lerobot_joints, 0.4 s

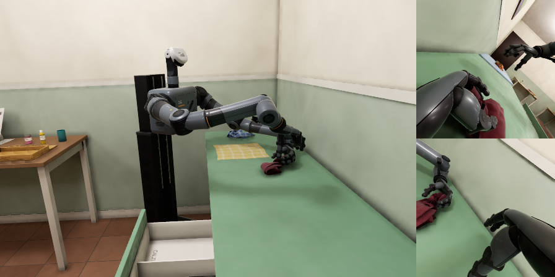R joints 66 48 -40 61 96 -67 -37, 746 -220 979, 9 12 -99, 59 80 15, 92, tips 17 -7 124, 29 101 125, 6 101 125, -13 41 66. L joints 47 21 -20 46 116 -70 -6, 650 21 856, -48 -86 -18, -87 48 1, 44, tips 17 -16 123, 26 -77 124, 6 -77 125, -13 -40 67. Torso joints 593. Base. Camera 947 -1328 1338, -44 86 -26, 89 45 -4
{"right_j1.pos": 65.9, "right_j2.pos": 48.2, "right_j3.pos": -39.6, "right_j4.pos": 61.3, "right_j5.pos": 95.5, "right_j6.pos": -66.6, "right_j7.pos": -36.5, "right_grip.pos": 96, "right_thumb_x.pos": 17.0, "right_thumb_y.pos": -7.5, "right_thumb_z.pos": 123.6, "right_index_x.pos": 28.6, "right_index_y.pos": 101.1, "right_index_z.pos": 124.7, "right_middle_x.pos": 5.6, "right_middle_y.pos": 101.3, "right_middle_z.pos": 124.7, "right_ring_x.pos": -13.1, "right_ring_y.pos": 40.6, "right_ring_z.pos": 66.4, "left_j1.pos": 47.3, "left_j2.pos": 20.9, "left_j3.pos": -19.9, "left_j4.pos": 45.8, "left_j5.pos": 115.7, "left_j6.pos": -70.2, "left_j7.pos": -5.7, "left_grip.pos": 46, "left_thumb_x.pos": 16.7, "left_thumb_y.pos": -16.4, "left_thumb_z.pos": 123.5, "left_index_x.pos": 26.3, "left_index_y.pos": -76.9, "left_index_z.pos": 124.3, "left_middle_x.pos": 5.6, "left_middle_y.pos": -76.9, "left_middle_z.pos": 124.6, "left_ring_x.pos": -13.1, "left_ring_y.pos": -39.9, "left_ring_z.pos": 66.8, "t1.pos": 592.9, "forward.pos": 0.0, "left.pos": 0.0, "turn_left.pos": 0.0}

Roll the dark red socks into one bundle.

{"right_j1.pos": 65.9, "right_j2.pos": 48.2, "right_j3.pos": -39.6, "right_j4.pos": 61.3, "right_j5.pos": 95.5, "right_j6.pos": -66.6, "right_j7.pos": -36.5, "right_grip.pos": 96, "right_thumb_x.pos": 17.1, "right_thumb_y.pos": -7.5, "right_thumb_z.pos": 123.7, "right_index_x.pos": 28.1, "right_index_y.pos": 101.1, "right_index_z.pos": 124.7, "right_middle_x.pos": 5.6, "right_middle_y.pos": 101.5, "right_middle_z.pos": 124.6, "right_ring_x.pos": -13.2, "right_ring_y.pos": 40.6, "right_ring_z.pos": 66.5, "left_j1.pos": 50.4, "left_j2.pos": 21.8, "left_j3.pos": -18.2, "left_j4.pos": 40.9, "left_j5.pos": 115.9, "left_j6.pos": -73.6, "left_j7.pos": -6.8, "left_grip.pos": 46, "left_thumb_x.pos": 17.0, "left_thumb_y.pos": -16.0, "left_thumb_z.pos": 123.5, "left_index_x.pos": 26.0, "left_index_y.pos": -77.0, "left_index_z.pos": 124.3, "left_middle_x.pos": 5.6, "left_middle_y.pos": -76.8, "left_middle_z.pos": 124.6, "left_ring_x.pos": -13.4, "left_ring_y.pos": -39.9, "left_ring_z.pos": 67.0, "t1.pos": 592.9, "forward.pos": 0.0, "left.pos": 0.0, "turn_left.pos": 0.0}
